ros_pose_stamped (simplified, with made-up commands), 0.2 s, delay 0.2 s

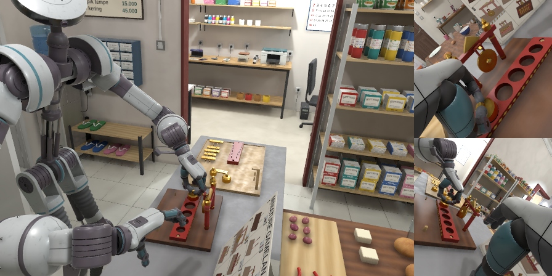R 620 -355 994, 22 43 -87, 37 79 49, 119, tips 21 -14 152, 30 130 154, 6 130 154. L 600 9 912, 5 0 -100, -94 34 -5, 0, tips 24 -44 132, 27 -71 135, 9 -56 78. Base. Camera 909 -969 1620, -24 88 -41, 96 28 4
right_pose: {position: {x: 0.6200, y: -0.3549, z: 0.9940}, orientation: {x: 0.214, y: 0.944, z: 0.243, w: 0.060}}
right_gripper: {position: 0.1190}
right_thumb: {thumb_x: 0.0213, thumb_y: -0.0136, thumb_z: 0.1519}
right_index: {index_x: 0.0299, index_y: 0.1296, index_z: 0.1536}
right_middle: {middle_x: 0.0058, middle_y: 0.1303, middle_z: 0.1545}
left_pose: {position: {x: 0.5997, y: 0.0092, z: 0.9117}, orientation: {x: -0.572, y: 0.820, z: -0.014, w: 0.020}}
left_gripper: {position: 0.0000}
left_thumb: {thumb_x: 0.0243, thumb_y: -0.0436, thumb_z: 0.1323}
left_index: {index_x: 0.0271, index_y: -0.0711, index_z: 0.1346}
left_middle: {middle_x: 0.0091, middle_y: -0.0560, middle_z: 0.0785}
base: {forward: 0.0000, left: 0.0000, turn_left: 0.000}

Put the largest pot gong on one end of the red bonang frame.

right_pose: {position: {x: 0.6200, y: -0.3550, z: 0.9940}, orientation: {x: 0.214, y: 0.944, z: 0.243, w: 0.060}}
right_thumb: {thumb_x: 0.0212, thumb_y: -0.0135, thumb_z: 0.1519}
right_index: {index_x: 0.0300, index_y: 0.1295, index_z: 0.1536}
right_middle: {middle_x: 0.0057, middle_y: 0.1302, middle_z: 0.1545}
left_pose: {position: {x: 0.5997, y: 0.0093, z: 0.9021}, orientation: {x: -0.572, y: 0.820, z: -0.014, w: 0.020}}
left_thumb: {thumb_x: 0.0266, thumb_y: -0.0527, thumb_z: 0.1282}
left_index: {index_x: 0.0291, index_y: -0.0625, index_z: 0.1303}
left_middle: {middle_x: 0.0091, middle_y: -0.0560, middle_z: 0.0784}
base: {forward: 0.0000, left: 0.0001, turn_left: 0.000}
